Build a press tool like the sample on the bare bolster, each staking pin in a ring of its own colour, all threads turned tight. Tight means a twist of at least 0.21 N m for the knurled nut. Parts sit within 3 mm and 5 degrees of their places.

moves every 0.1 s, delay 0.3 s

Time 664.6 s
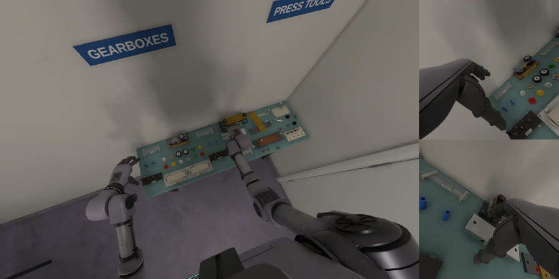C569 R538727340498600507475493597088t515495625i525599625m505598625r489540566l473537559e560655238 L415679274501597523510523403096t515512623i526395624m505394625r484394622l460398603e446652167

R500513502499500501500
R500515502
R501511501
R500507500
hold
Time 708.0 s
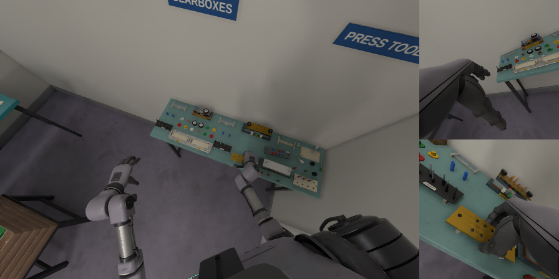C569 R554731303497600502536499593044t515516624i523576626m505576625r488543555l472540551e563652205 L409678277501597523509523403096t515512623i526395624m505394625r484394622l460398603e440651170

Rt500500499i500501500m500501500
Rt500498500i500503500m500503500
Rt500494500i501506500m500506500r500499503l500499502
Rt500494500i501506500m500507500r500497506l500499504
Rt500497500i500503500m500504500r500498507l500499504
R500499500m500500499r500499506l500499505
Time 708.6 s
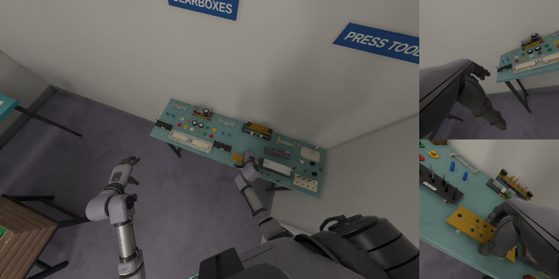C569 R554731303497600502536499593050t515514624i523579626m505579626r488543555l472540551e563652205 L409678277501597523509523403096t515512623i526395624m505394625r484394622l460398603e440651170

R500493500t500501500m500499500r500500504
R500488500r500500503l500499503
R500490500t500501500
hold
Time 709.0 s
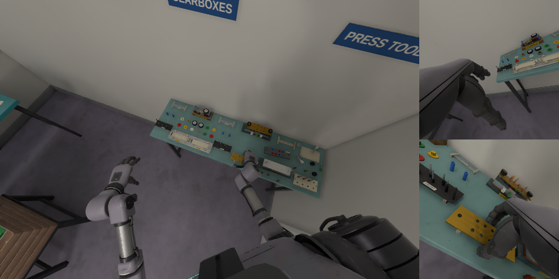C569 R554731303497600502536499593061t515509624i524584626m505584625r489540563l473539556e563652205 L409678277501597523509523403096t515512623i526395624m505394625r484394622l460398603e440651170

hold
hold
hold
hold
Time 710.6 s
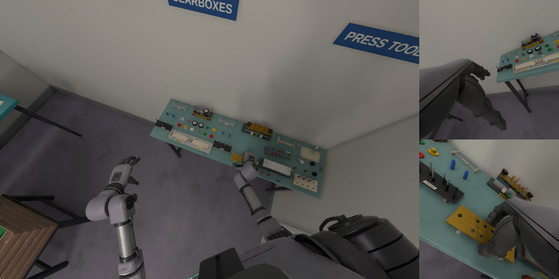C569 R554731303500600500536500593051t515514624i523580626m505579626r489540566l473538559e562652206 L409678277501597523509523403096t515512623i526395624m505394625r484394622l460398603e440651170

Rt503538489i499483496m500484494r500500497l500500497
Rt504541487i498480495m500481493r500500497
Rt504542486i498478494m500479492r500500497l500500498
Rm500478492r500500497l500500498
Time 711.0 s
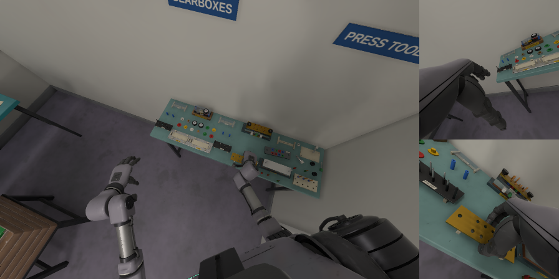C569 R554731303499600500536500593046t515515624i523576625m505576626r489540565l473538559e562652206 L409678277501597523509523403096t515512623i526395624m505394625r484394622l460398603e440651170

Rt505541486i498478495r500500497l500500498
Rr500501497l500500498
R499499500
R493498498m500479493r500501497l500501498
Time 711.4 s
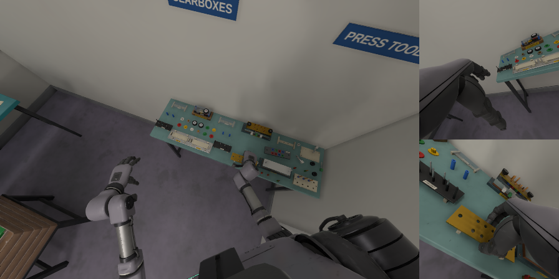C569 R554731303499600500536500593044t514517624i523575625m505575625r489541561l473538556e562652206 L409678277501597523509523403096t515512623i526395624m505394625r484394622l460398603e440651170

R486497497
R484499496t505539487i498480495m500480493r500501498l500501498
R486501498t504530493i499485497m500485496
R492501498t501510499i500495499m500495499r500500501l500500501
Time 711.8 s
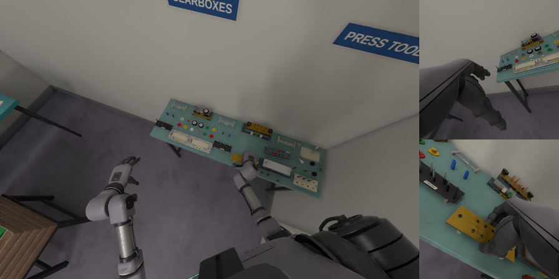C569 R553731303499600500536500593044t514517624i523575625m505575625r488542558l473538553e561652206 L409678277502597523509523403096t515512623i526395624m505394625r484394622l460398603e440651170

Rt500499500i500501500m500501500
R499500499
Ri500501500
Rt500500499m500501500
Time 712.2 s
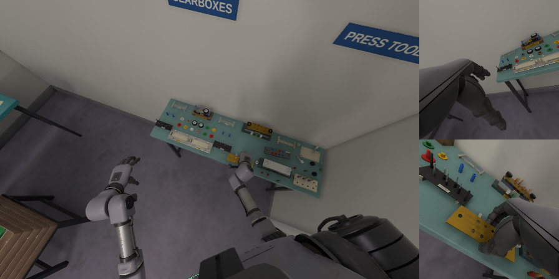C569 R548731302500600500536500593045t514516625i523576626m505576626r488542556l473539552e556652205 L409678277501597523509523403096t515512623i526395624m505394625r484394622l460398603e440651170

Rt500498500i500503500m500503500
Rt500494500i501506500m500507500r500499502l500499502
Rt501494500i501507500m500507500r500499505l500499504
Rt501497500i500504500m500503500r500498506l500499505
R500498500t501500500i500501500r500499505
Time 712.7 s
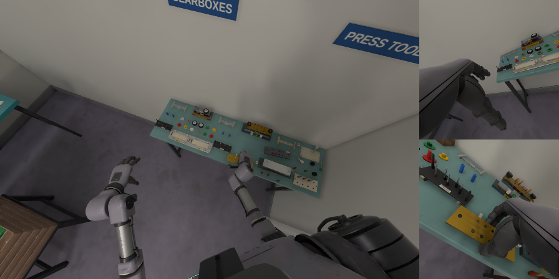C569 R547731301499600500536500593052t514513624i523579626m505579626r488542557l473539553e556652205 L409678277501597523509523403096t515512623i526395624m505394625r484394622l460398603e440651170

R500490500t500502500i500499500r500500504l500500502
R500482500l500500501
R500484500l500500501
hold
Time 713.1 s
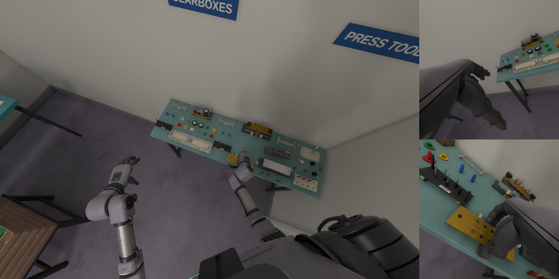C569 R547730301499600500536500593060t515509624i524584626m505584626r489540564l473538558e556652205 L409678277501597523509523403096t515512623i526395624m505394625r484394622l460398603e440651170

hold
hold
R503489501
R508478502t500498500i500502500m500501500
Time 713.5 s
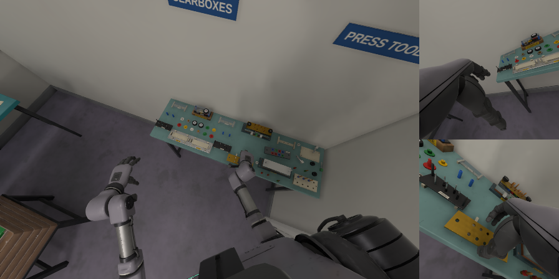C569 R547725301499600500536500593059t515510624i524583626m505584626r489541566l473538559e555651203 L409678277501597523509523403096t515512623i526395624m505394625r484394622l460398603e440651170

R523475505500499500500t500497500i500503500m500502500
R539480509500498499500
R552485513500497499500
R556491513
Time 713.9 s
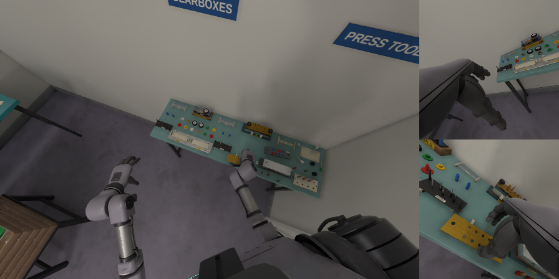C569 R549720302499600500536500593060t515509624i524584626m505584626r489541566l473538559e556651202 L409678277502597523509523403096t515512623i526395624m505394625r484394622l460398603e440651170

R557495513500498500500
R556496513500497500500
R556495513500497500500
R556495513501497499500
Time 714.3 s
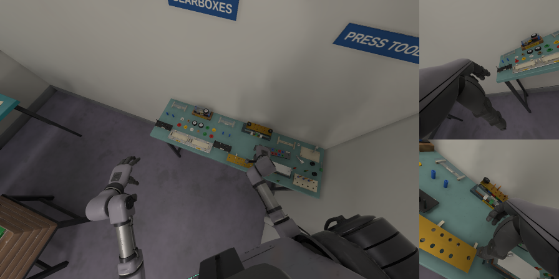C569 R570714307500600500533500595064t515507624i524586626m505586626r489541566l473538559e576650204 L409678277502597523509523403096t515512623i526395624m505394625r484394622l460398603e440651170

R557496513501498499500
R555500512500498500500
R547513511500498500500
R535527508
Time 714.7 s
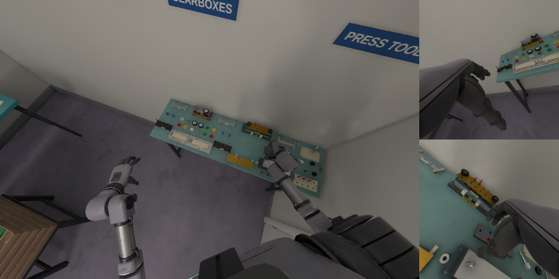C569 R593713312500600500528500596064t515507624i524586626m505586626r489541566l473538559e602642211 L409678277502597523509523403096t515512623i526395624m505394625r484394622l460398603e440651169

R518534504
R506531502
R501520500
hold
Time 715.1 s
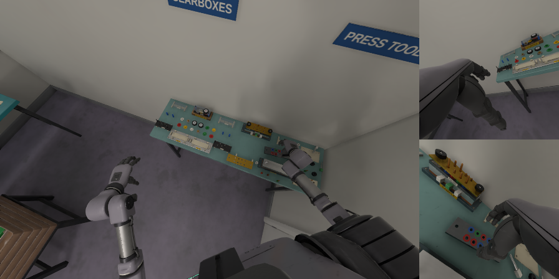C569 R611719316500600500526500597064t515507624i524586626m505586626r489541566l473538559e614635218 L409678277501597523509523403096t515512623i526395624m505394625r484394622l460398603e440651169

R500501500
hold
R499501500500499500500
R500507499
